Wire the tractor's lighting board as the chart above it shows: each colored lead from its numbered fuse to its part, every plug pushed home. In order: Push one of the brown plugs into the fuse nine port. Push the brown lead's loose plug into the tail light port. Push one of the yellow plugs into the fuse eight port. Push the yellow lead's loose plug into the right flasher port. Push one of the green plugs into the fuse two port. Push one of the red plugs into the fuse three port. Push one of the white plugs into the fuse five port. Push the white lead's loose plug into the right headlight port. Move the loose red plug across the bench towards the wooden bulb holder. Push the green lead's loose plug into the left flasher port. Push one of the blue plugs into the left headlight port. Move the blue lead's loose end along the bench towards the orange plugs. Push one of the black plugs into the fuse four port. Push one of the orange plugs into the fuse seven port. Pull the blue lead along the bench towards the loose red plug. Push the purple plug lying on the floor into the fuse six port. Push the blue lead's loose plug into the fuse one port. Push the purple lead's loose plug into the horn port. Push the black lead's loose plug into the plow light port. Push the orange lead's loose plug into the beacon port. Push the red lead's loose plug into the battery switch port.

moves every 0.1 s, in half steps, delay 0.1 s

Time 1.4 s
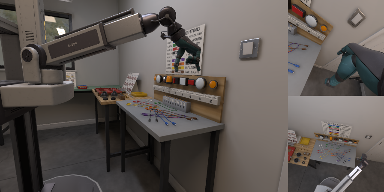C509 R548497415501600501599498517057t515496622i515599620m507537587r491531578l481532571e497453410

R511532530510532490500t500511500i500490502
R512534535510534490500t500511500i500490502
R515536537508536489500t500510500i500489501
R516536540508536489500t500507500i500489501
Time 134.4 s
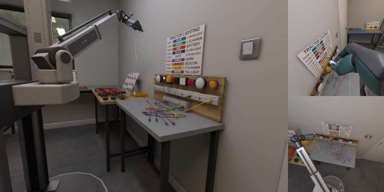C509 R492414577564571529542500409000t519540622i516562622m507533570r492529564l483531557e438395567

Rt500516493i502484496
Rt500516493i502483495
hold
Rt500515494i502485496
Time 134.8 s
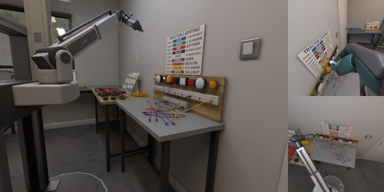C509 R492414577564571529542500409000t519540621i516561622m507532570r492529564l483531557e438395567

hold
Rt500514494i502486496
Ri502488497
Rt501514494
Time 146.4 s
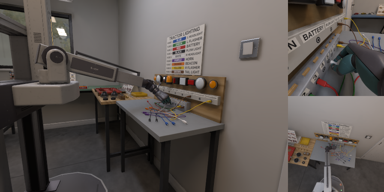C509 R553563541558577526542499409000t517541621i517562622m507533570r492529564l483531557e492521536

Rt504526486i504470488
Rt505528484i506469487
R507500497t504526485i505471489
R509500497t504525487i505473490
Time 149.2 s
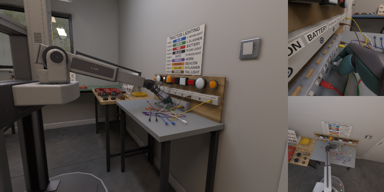C509 R556563543558577526542499409000t512539622i517560622m507533570r492529564l483531557e495521537

Rt504513496i502488497m500500501l501500501
Rt504515494i503485496
Rt503513495i502487497
Rt503512495i501490497m500500499
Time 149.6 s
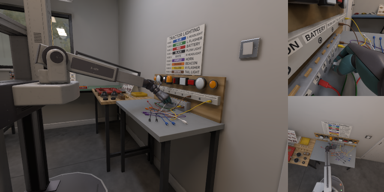C509 R555563542558577526542499409000t513538622i517560622m507533571r492529564l483531557e494521537

Rt503510496i500493498
R492500494t502509497m500500501
R480498491500498500500i500494499m500500502r499501500l501500502
R463494484498490499500m500500503r499501501l501500503
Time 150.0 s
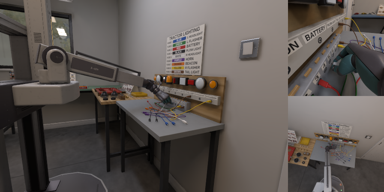C509 R553563542558577526542499409000t514538622i516560622m507533571r492529564l483531557e492521536

R448494481498480499500m500500503
R442494482497470498500r500500501l501500503
R444496486497464498500
R452498489495462497500t503511496i501492498r500500499
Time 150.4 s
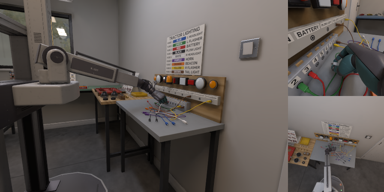C509 R542561539554577534556497417000t514538622i516560622m507533574r492530567l483530559e478520525

R457498492495462497500t503513496i502491498m500500499r500500497l501501500
R462500495494462498500t502510497i501493499m500500498l501501499
R466506496496462499500t502510496i501491498m500500499
R471510497497464498500t502512495i501490497m500500499
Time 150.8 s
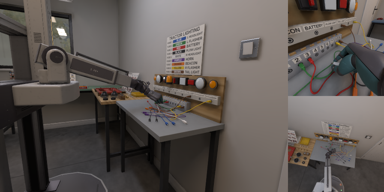C509 R534561538546578543575493434000t514538623i517560622m507533573r492529566l483531559e471520516

R475514495497468498500t502513495i501489497m500500498r499500498l501500500
R481522496498476499500t502514494i502487496l500500499
R488526496498482499500t503519492i503481494
R495526497t503516493i503484495
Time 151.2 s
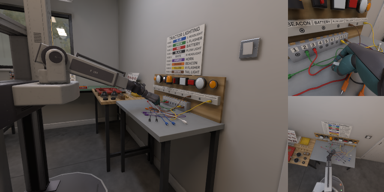C509 R528565537536578551588490453000t514539622i516561622m507533571r492529565l483531558e466522508

R499520497t502514494i502486496
R501514498t501506498i501494499
R502510497t500499500i499500500r500500501
Ri500501500r500500501
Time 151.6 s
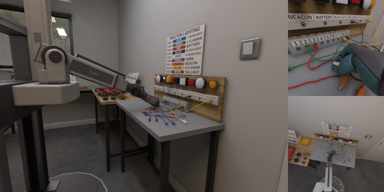C509 R527569537535578552589489457000t514539622i516562622m507533571r492529564l482531557e466526506

Rt500499500r500501500
Rt499499500r500500499
Rt499497500i500501500
Rt499492500i499506500m500500503r500500502l500500502
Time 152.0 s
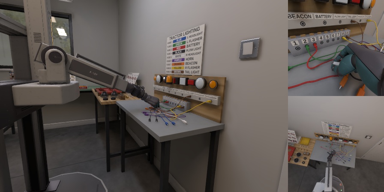C509 R527569537534578552589489456000t515538622i516563622m507533571r492530565l482531557e466527506

R501500498t499486500i499510500m500502505r500499505l500500506
R500492500t500485500i500508500m500502510r500500506l500500509
R500482500t500487500i500503500m500501505r500500506l500500505
R494476488t500496500i500499500m499500508r500500505l501500505
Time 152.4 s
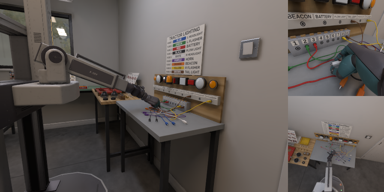C509 R527569537534578552589489456011t514527622i515571623m507534576r492529570l482531562e466526506

R482474473t500502500m499501506r499501503l501500504
R472476463t500504501i500497500r499501503l501501504
R470476462t500504500m500501503r500501502
R469476464t500502500m500501502r500501502l500501502
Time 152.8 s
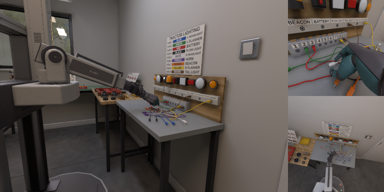C509 R523564533534578552589489456013t515524622i515570623m506535584r491530575l482531568e462521502

R474480467m500501502l500501502
R485488480l500501502
R497496491
hold
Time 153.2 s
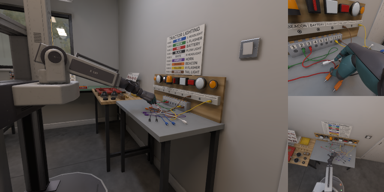C509 R517560526534578552589489456011t515526622i515568623m506536587r492531578l482532570e456517496

hold
R512490504500494500500
R523480506500488500500
R533480506500482500500
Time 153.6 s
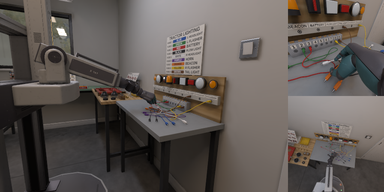C509 R519558527533578552591489459011t515526622i515568623m506536587r491531578l482532570e458516495

R539486507502480501500
R540490506502478501500
R534492504500478500500
R529494501500480500500
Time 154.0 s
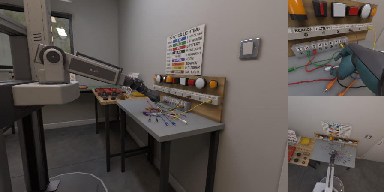C509 R525556529525579557595490471011t515526622i515568623m506536587r491531578l482532570e465514493

R526496501500480500500
R522498500500480500500
R521500498500480500500
R519502496500478500500
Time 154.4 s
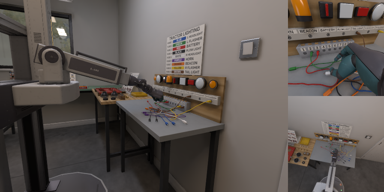C509 R530555530516579559599491486011t515526622i515568623m506536587r491531578l482532570e473514489

R516502494500476500500
R512504494500472500500
R507506490500468500500
R501512488502466501500
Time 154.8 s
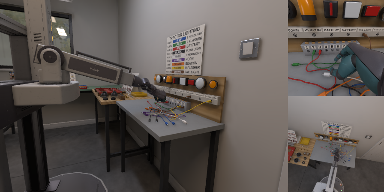C509 R533556529503579561599491507011t515526622i515568623m506536587r491531578l482532570e483515483

R493516485502466501500
R490520483501470498500
R489522485500476500500
R490522490500484500500
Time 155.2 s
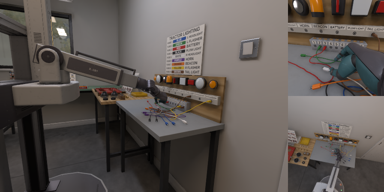C509 R530559526490578561595490529011t515526622i515568623m506536587r491531578l482532570e488519476

R495522494500490500500
R498514496
hold
hold
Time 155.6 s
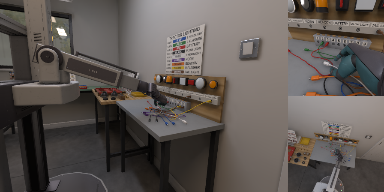C509 R529563525486578560593490535011t515526622i515568623m506536587r491531578l482532570e489521475

hold
R497504518
R495510535502502501500
R494518544
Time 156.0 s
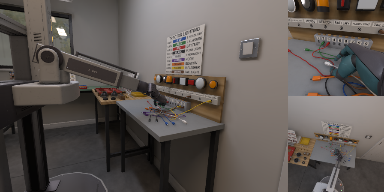C509 R528564529486578561593490534011t515526622i515568623m506536587r491531578l482532570e488522478

R496524541500502500500
R497526525
R499522509500502500500
R501516498
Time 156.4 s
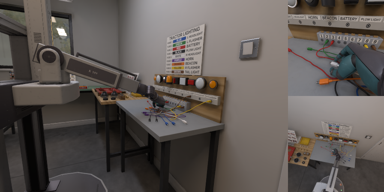C509 R527568535486578561594490533011t515526622i515568623m506536587r491531578l482532570e488525483

R502512497
R506508499
R508506503
R509504504t497500501
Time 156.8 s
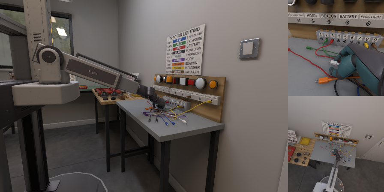C509 R528570535487578561594490533011t518526621i515568623m506536587r491531578l482532570e488527483

R509504504
R506506502t497504500i500497500
R503508499t497505500
Rt497506500i500496500
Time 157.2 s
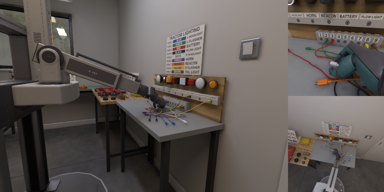C509 R528570535486578561594491533009t519527622i515566623m506536587r491531578l482532570e489527484

R503504499i500496500
Rt496505499i501495499
R502506501t496505499i501495499
R502504501t496505500
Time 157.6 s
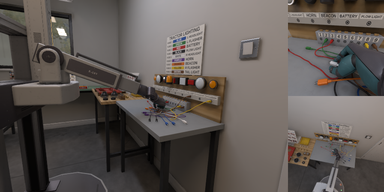C509 R528570535487578561594491533003t519531622i516562622m506536587r491531578l482532570e489527484

R503502499i499503500
Rt496504500i499504501
Rt496505500i499504501
hold
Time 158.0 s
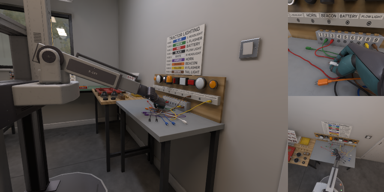C509 R528570535487578561594490533000t519536622i515564622m506536587r491531578l482532570e489527484

Ri500498500
Ri501496499
Ri501495499
Rt497505498
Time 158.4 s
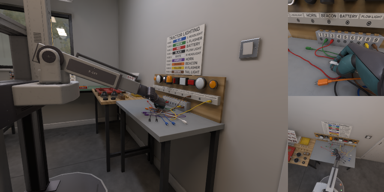C509 R528570535487578561594490533000t519538623i516562622m506536587r491531578l482532570e489527484

Rt499519491i503483495m500499497r500499497l501500498
Rt501531483i505471489m500498496r500499496l501499496
Rt502534479i506465484m500498496r500499496l502499496
Rt502532481m500498496r500499496l502499496
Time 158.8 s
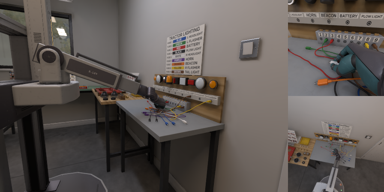C509 R528570535487578561594490533000t518541621i516561622m506535584r492530575l482531567e489528484

R502498497t501525486i505472489m501498496r500499496l502500496
R505492489t500517492i503481494m501499496r500499496l501499496
R510484475500502500500t499512495i502487497m500499496r500499496l501499496
R514470459500508500500m500499496r500499496l500499496
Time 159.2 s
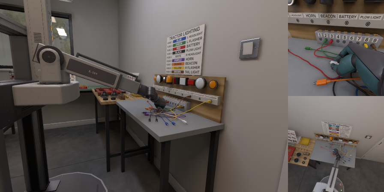C509 R529569534487578561594490533000t518541621i516562622m507534580r492529571l484530562e489527483

R517458448502516501500t499511496m500499496r500499496
R518456449502526501500t500511495i501489497m500499496r500499496l500501498
R517462461502534501500i501490498m500499496r500500496
R512472476501538503500t501514494i501490497m500499496l500501499
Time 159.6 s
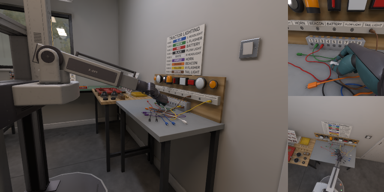C509 R533560523497578563598491515000t517539622i516560622m507532575r492528567l483530557e486519476

R508480489502540504500t502515494i502488497m500500496r500500497
R506486499502536501500t502516493i502485496r500500497
R505490503502530501500t503522490i504478493m500501498r500501498
R503494507502526501500t503525487i505474491r500501498
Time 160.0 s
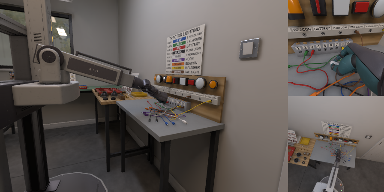C509 R535557522512577563599493490000t518540622i516561622m507532571r492528564l483531556e480516481

R503496507502524501500t502520490i503480493m500500499
R502496508502522501500t502517492i502484495
R500498510501522503500t501512495i502489497m500500499
R502500511501524503500t501509497i501492498
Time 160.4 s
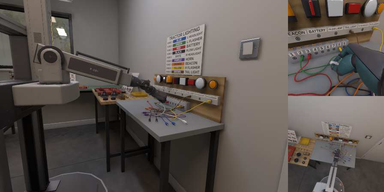C509 R536556523521577561597494475000t518540621i517561622m507532570r492529564l483531556e477515485

R502500511502526501500t501510496i501489497
R501500516502528501500t501512495i501487497
R504502519501530503500t502514494i502486496
R507502522501536503500t502517493i503483495
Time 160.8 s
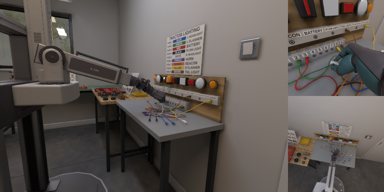C509 R536556526532577555589496454000t518540622i516561622m507533570r492529564l483531556e474515496

R508504523502540501500t501514494i502486496
R509504526502540501500i502486496
R513506526502540501500t502517492i503482495
R519510528502540504500t502521490i503479493
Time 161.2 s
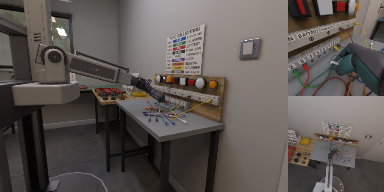C509 R538556531545577546574497433000t518540622i516561622m507533570r492529564l483531556e474515507

R524514529502538504500t503524488i504475491
R529516528501536503500
R533516526501534503500
R537516523501528503500t501515493i503484495l501500500
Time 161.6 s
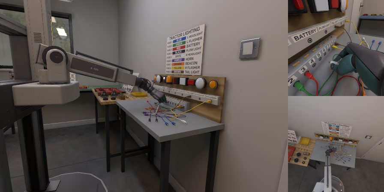C509 R543559536555577533553499415000t519540622i516561622m507533570r492529564l483531556e480517524

R535516520502520501500t500508497i501492498
R530514513500510500500
R520510506500504500500t500510496i501489497
R512504501t500513495i502486497l500500501
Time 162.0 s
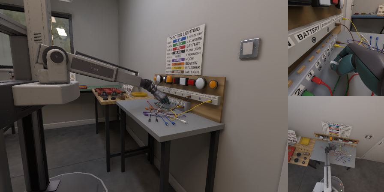C509 R550563540558577526542499409000t519540622i516562622m507533570r492529564l483531556e489521535

R504502498t501513494i502485496
R501500498t501514494
Rt501513495i502487497
Rt501512496i502488497
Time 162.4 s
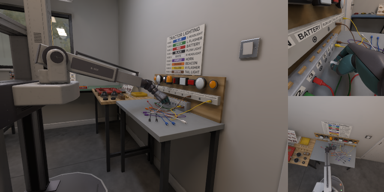C509 R551563540558577526542499409000t519540622i516561622m507533570r492529564l483531556e490521535

R503500499t501510496i502489497
R510498500i501491498
R517498500t500510496i501492498
R516498501i501493498
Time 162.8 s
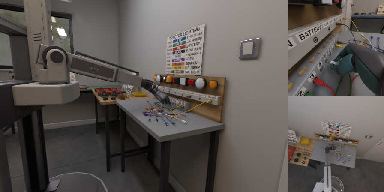C509 R552563541558577526542499409000t519539622i516561622m507533570r492529564l483531556e490521535

R512500504t500509496
R509500504
hold
R504498501
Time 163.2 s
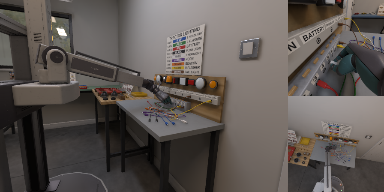C509 R554563541558577526542499409000t519539622i516561622m507533570r492529564l483531556e493521536

Rt501513495i502489497
Rt501516494i502486496
R503502499t502518493i503483495
Rt502524488i504475491
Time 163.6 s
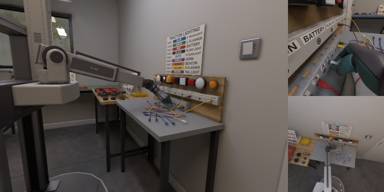C509 R554562541558577526542499409000t519540622i516561622m507533570r492529564l483531556e493521536

R504502501t503526486i505472489
R508502503t503525487
R511504505t503523488i503472489
R513504506i504473490
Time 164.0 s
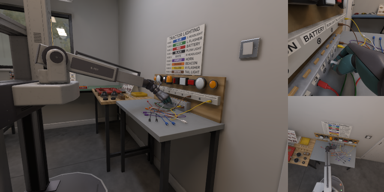C509 R554562542558577526542499409000t519541621i516561622m507533570r492529564l483531556e493521536

R513504509
R514504512t503522489i504474491
R514504515
R514504515t501522489i504475491
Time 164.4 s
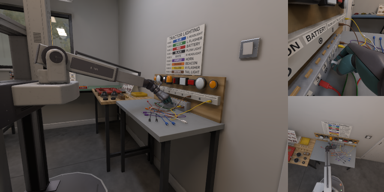C509 R555563542558577525541499409000t516542621i518563623m507533570r492529564l483531556e495521538

R514504512
R514506507t503522489i503473491
R514506505t506523487i506468488
R512506504t507525486i507466487
